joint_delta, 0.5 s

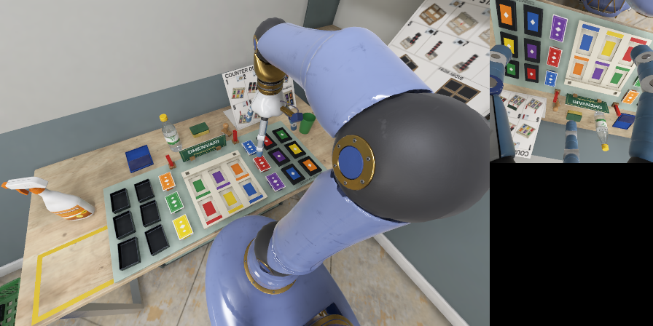R joints -20 -12 -37 113 -11 75 -88, 343 -140 368, 1 -7 -100, 29 96 -6, 142, tips 0 -82 147, 71 41 147, -71 41 147. Torso joints 544. Base. Camera 5 116 780, 52 -28 -81, -47 -88 0

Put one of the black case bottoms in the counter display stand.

R384638634515566365986500i500500500m500500500
